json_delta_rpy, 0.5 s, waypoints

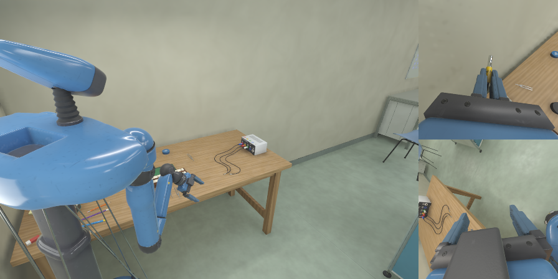R 418 -295 978, 43 -55 -72, -89 -11 -44, 94. L 539 742 1152, 83 19 -53, 7 -97 -23, 12. Base. Camera -452 -708 1763, 83 34 -44, 38 -93 0

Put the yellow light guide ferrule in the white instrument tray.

{"right": {"position": {"x": -0.1, "y": 0.1, "z": 0.0}}, "left": {"position": {"x": -21.5, "y": -18.7, "z": -201.4}, "rotation": {"roll": -9.6, "pitch": 9.8, "yaw": -8.7}, "grip": 0.01}, "base": {"forward": 0.1, "left": 0.0, "turn_left": 0.0}}
